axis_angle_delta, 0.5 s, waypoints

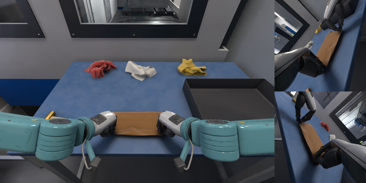R 443 -101 30, 18 0 -98, 86 49 16, 0, tips 15 47 122, 27 49 124, 4 53 125. L 444 98 30, 18 0 -98, -85 50 -15, 0, tips 15 -39 125, 22 -49 125, 5 -48 126. Base. Head 0 43. Camera 199 0 457, 73 0 -68, 0 -100 0

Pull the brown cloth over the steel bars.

right position: -0.3 0.0 -0.8; rotation: -0.71 0.71 0.00 0.7; thumb: 0.3 2.0 -1.0; index: -0.7 -1.2 -0.6; middle: 0.1 -1.0 -0.5
left position: -0.4 -0.1 -0.9; rotation: 0.71 0.00 0.71 0.7; thumb: 0.4 -3.2 -1.5; index: -0.4 2.0 -1.0; middle: 0.0 1.2 -0.7
base: 0.0 0.0 0.0
head: -0.1 0.0
